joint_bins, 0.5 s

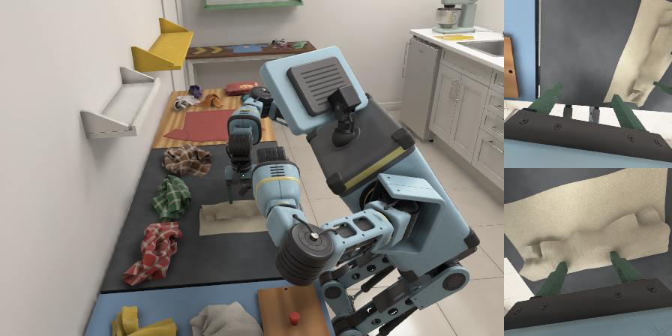R joints 146 33 -103 115 105 -82 -10, 455 -121 850, 0 -1 -100, 100 -2 0, 80. L joints 138 41 -78 127 -71 90 -91, 386 110 922, 1 -17 -98, 0 -98 17, 91. Torso joints 265. Base. Camera 476 1083 1600, -4 -88 -46, -100 7 -4

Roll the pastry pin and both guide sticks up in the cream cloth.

128 132 128 130 127 128 126 185 128 128 128 128 128 128 128 211 128 128 128 128
